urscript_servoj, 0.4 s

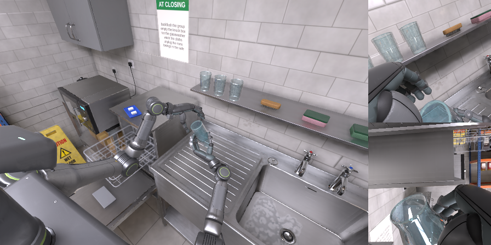R joints 33 -2 71 100 -50 135, 798 19 267, 66 39 64, -11 90 -43, 63, tips 18 16 148, 25 97 149, 4 96 149, -15 95 144, -33 92 130. L joints 50 8 101 32 -85 7, 767 56 362, 27 -38 -88, -82 38 -41, 93, tips 18 1 149, 25 -110 149, 5 -110 149, -15 -111 145, -33 -114 127. Torso joints 871. Camera 95 -263 913, 70 40 -59, 49 -87 -1
servoj([0.5768, -0.0418, 1.2441, 1.7412, -0.8640, 2.3504]) # right
rq_move(115) # right
set_thumb([0.018, 0.016, 0.148]) # right
set_index([0.025, 0.097, 0.149]) # right
set_middle([0.004, 0.096, 0.149]) # right
set_ring([-0.015, 0.095, 0.144]) # right
set_little([-0.033, 0.092, 0.130]) # right
servoj([0.8744, 0.1408, 1.7639, 0.5547, -1.4858, 0.1295]) # left
rq_move(47) # left
set_thumb([0.018, 0.001, 0.149]) # left
set_index([0.025, -0.110, 0.149]) # left
set_middle([0.005, -0.110, 0.149]) # left
set_ring([-0.015, -0.111, 0.145]) # left
set_little([-0.033, -0.114, 0.127]) # left
set_torso([0.871])

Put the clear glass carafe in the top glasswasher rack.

servoj([0.5768, -0.0424, 1.2460, 1.7400, -0.8636, 2.3528]) # right
rq_move(149) # right
set_thumb([0.018, 0.046, 0.142]) # right
set_index([0.024, 0.081, 0.147]) # right
set_middle([0.005, 0.086, 0.147]) # right
set_ring([-0.015, 0.091, 0.144]) # right
servoj([0.8396, 0.0930, 1.7122, 0.5198, -1.4154, 0.0783]) # left
rq_move(72) # left
set_thumb([0.018, -0.003, 0.149]) # left
set_index([0.025, -0.104, 0.149]) # left
set_middle([0.005, -0.101, 0.149]) # left
set_ring([-0.015, -0.102, 0.145]) # left
set_little([-0.032, -0.106, 0.130]) # left
